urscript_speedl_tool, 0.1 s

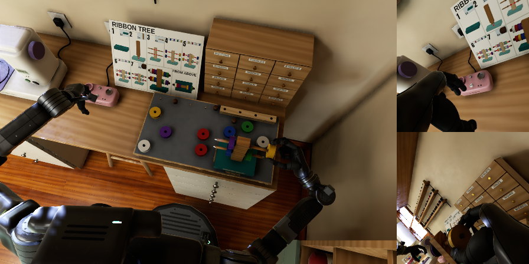R 256 848 283, -97 -6 22, 23 -27 94, 42, tips 15 18 124, 24 74 126, 6 74 125, -10 43 56, -22 42 51. L -430 873 486, 0 100 0, 15 0 -99, 59, tips 15 -10 124, 24 -84 125, 6 -83 125, -10 -40 66, -21 -39 60. Base. Camera 1059, 0 92 39, 100 0 0

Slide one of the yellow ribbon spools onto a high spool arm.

speedl(in_tool([-0.001, 0.002, 0.039, 0.00, 0.00, 0.00]), a=5) # right
rq_move(184) # right
set_thumb([0.000, 0.000, 0.000]) # right
set_index([0.000, 0.000, 0.000]) # right
set_middle([0.000, 0.000, 0.000]) # right
set_ring([0.000, 0.000, 0.000]) # right
set_little([0.000, 0.000, 0.000]) # right
speedl(in_tool([0.000, 0.000, 0.000, 0.00, 0.00, 0.00]), a=5) # left
rq_move(99) # left
set_thumb([0.000, 0.000, 0.000]) # left
set_index([0.000, 0.000, 0.000]) # left
set_middle([0.000, 0.000, 0.000]) # left
set_ring([0.000, 0.000, 0.000]) # left
set_little([0.000, 0.000, 0.000]) # left
set_base([0.000, 0.000, 0.00])
